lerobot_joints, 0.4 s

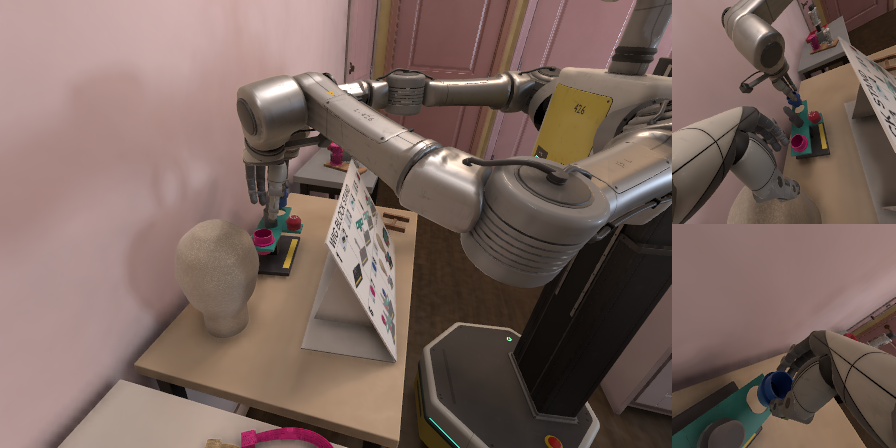R joints 90 10 -73 27 -127 93 -83, 794 -45 169, -2 0 -100, 44 -90 0, 38, tips 14 23 134, 26 77 135, 6 78 135, -11 72 131. L joints 67 56 -49 89 96 -67 -22, 733 225 258, 3 1 -100, -45 89 -1, 55, tips 13 -15 134, 25 -86 136, 6 -87 136, -11 -87 131. Torso joints 658. Base. Camera 556 786 558, 7 -86 -50, -99 -11 5
{"right_j1.pos": 89.5, "right_j2.pos": 10.2, "right_j3.pos": -73.2, "right_j4.pos": 27.5, "right_j5.pos": -127.3, "right_j6.pos": 93.2, "right_j7.pos": -82.6, "right_grip.pos": 37, "right_thumb_x.pos": 14.0, "right_thumb_y.pos": 22.9, "right_thumb_z.pos": 134.0, "right_index_x.pos": 25.5, "right_index_y.pos": 77.2, "right_index_z.pos": 135.5, "right_middle_x.pos": 6.2, "right_middle_y.pos": 77.8, "right_middle_z.pos": 135.4, "right_ring_x.pos": -11.2, "right_ring_y.pos": 72.3, "right_ring_z.pos": 131.3, "left_j1.pos": 67.3, "left_j2.pos": 56.4, "left_j3.pos": -49.2, "left_j4.pos": 88.7, "left_j5.pos": 95.6, "left_j6.pos": -67.4, "left_j7.pos": -21.9, "left_grip.pos": 53, "left_thumb_x.pos": 12.8, "left_thumb_y.pos": -15.4, "left_thumb_z.pos": 134.1, "left_index_x.pos": 24.9, "left_index_y.pos": -86.0, "left_index_z.pos": 135.5, "left_middle_x.pos": 6.1, "left_middle_y.pos": -86.6, "left_middle_z.pos": 135.6, "left_ring_x.pos": -11.3, "left_ring_y.pos": -86.8, "left_ring_z.pos": 131.5, "t1.pos": 658.3, "forward.pos": 0.0, "left.pos": 0.0, "turn_left.pos": 0.0}

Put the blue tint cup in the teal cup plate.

{"right_j1.pos": 89.8, "right_j2.pos": 6.3, "right_j3.pos": -73.0, "right_j4.pos": 21.2, "right_j5.pos": -128.2, "right_j6.pos": 90.8, "right_j7.pos": -84.0, "right_grip.pos": 23, "right_thumb_x.pos": 14.0, "right_thumb_y.pos": 34.0, "right_thumb_z.pos": 132.1, "right_index_x.pos": 24.7, "right_index_y.pos": 70.5, "right_index_z.pos": 134.3, "right_middle_x.pos": 6.2, "right_middle_y.pos": 74.2, "right_middle_z.pos": 135.0, "right_ring_x.pos": -11.2, "right_ring_y.pos": 71.8, "right_ring_z.pos": 131.3, "left_j1.pos": 67.3, "left_j2.pos": 56.4, "left_j3.pos": -49.2, "left_j4.pos": 88.7, "left_j5.pos": 95.6, "left_j6.pos": -67.3, "left_j7.pos": -21.9, "left_grip.pos": 53, "left_thumb_x.pos": 12.8, "left_thumb_y.pos": -16.0, "left_thumb_z.pos": 134.0, "left_index_x.pos": 24.9, "left_index_y.pos": -85.6, "left_index_z.pos": 135.6, "left_middle_x.pos": 6.1, "left_middle_y.pos": -86.6, "left_middle_z.pos": 135.6, "left_ring_x.pos": -11.3, "left_ring_y.pos": -86.8, "left_ring_z.pos": 131.4, "t1.pos": 658.3, "forward.pos": 0.0, "left.pos": 0.0, "turn_left.pos": 0.0}
